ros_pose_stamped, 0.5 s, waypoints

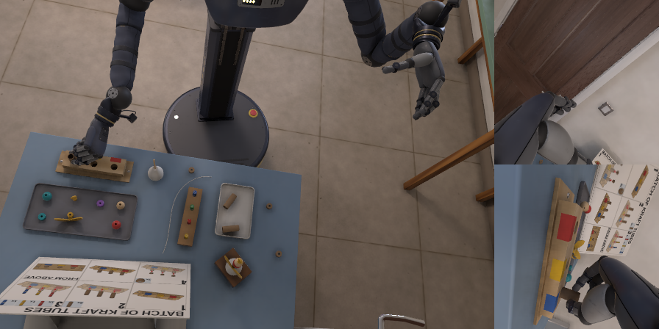R 352 -529 54, 17 -87 -47, 98 18 2, 4, tips 15 34 124, 15 63 125, 6 45 64, -10 43 57, -22 41 52. L 456 249 535, 48 -87 -12, -87 -49 5, 96, tips 15 12 123, 21 -106 124, 4 -106 125, -13 -107 122, -28 -104 102. Camera 849 -274 1194, -35 21 -92, 14 98 17
right_pose: {position: {x: 0.3516, y: -0.5292, z: 0.0541}, orientation: {x: 0.554, y: 0.653, z: -0.324, w: 0.402}}
right_gripper: {position: 0.0043}
right_thumb: {thumb_x: 0.0152, thumb_y: 0.0343, thumb_z: 0.1241}
right_index: {index_x: 0.0153, index_y: 0.0627, index_z: 0.1250}
right_middle: {middle_x: 0.0063, middle_y: 0.0445, middle_z: 0.0642}
right_ring: {ring_x: -0.0098, ring_y: 0.0428, ring_z: 0.0571}
right_little: {little_x: -0.0220, little_y: 0.0413, little_z: 0.0521}
left_pose: {position: {x: 0.4562, y: 0.2492, z: 0.5352}, orientation: {x: 0.654, y: -0.366, z: 0.561, w: 0.351}}
left_gripper: {position: 0.0960}
left_thumb: {thumb_x: 0.0150, thumb_y: 0.0120, thumb_z: 0.1231}
left_index: {index_x: 0.0211, index_y: -0.1056, index_z: 0.1242}
left_middle: {middle_x: 0.0040, middle_y: -0.1062, middle_z: 0.1253}
left_ring: {ring_x: -0.0126, ring_y: -0.1069, ring_z: 0.1215}
left_little: {little_x: -0.0282, little_y: -0.1044, little_z: 0.1022}

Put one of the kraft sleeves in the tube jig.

right_pose: {position: {x: 0.3516, y: -0.5291, z: 0.0490}, orientation: {x: 0.553, y: 0.652, z: -0.328, w: 0.402}}
right_gripper: {position: 0.0026}
right_thumb: {thumb_x: 0.0152, thumb_y: 0.0333, thumb_z: 0.1241}
right_index: {index_x: 0.0153, index_y: 0.0617, index_z: 0.1250}
right_middle: {middle_x: 0.0062, middle_y: 0.0446, middle_z: 0.0641}
right_ring: {ring_x: -0.0099, ring_y: 0.0430, ring_z: 0.0569}
right_little: {little_x: -0.0214, little_y: 0.0405, little_z: 0.0527}
left_pose: {position: {x: 0.4561, y: 0.2485, z: 0.5353}, orientation: {x: 0.654, y: -0.367, z: 0.561, w: 0.351}}
